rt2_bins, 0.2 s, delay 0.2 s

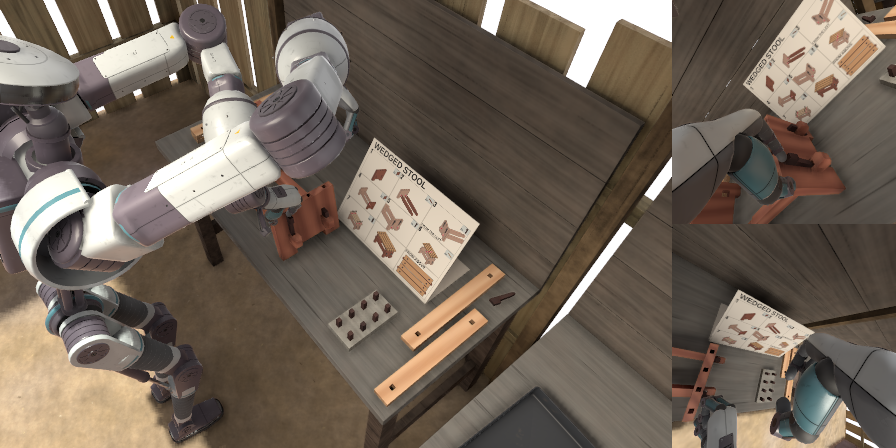R 605 -193 451, -55 -20 -81, 76 -53 -38, 19, tips 24 31 133, 25 85 135, 9 54 93. L 481 -139 192, 0 29 -96, -100 0 0, 16, tips 21 -33 153, 23 -84 155, 9 -54 93. Base. Camera 53 -946 1323, 37 48 -79, 79 -61 0

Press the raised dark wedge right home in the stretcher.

0 128 128 128 128 128 128 215 128 128 128 128 128 128 128 128 128 128 128 125 128 128 128 222 128 128 128 128 128 128 128 128 128 128 128 128
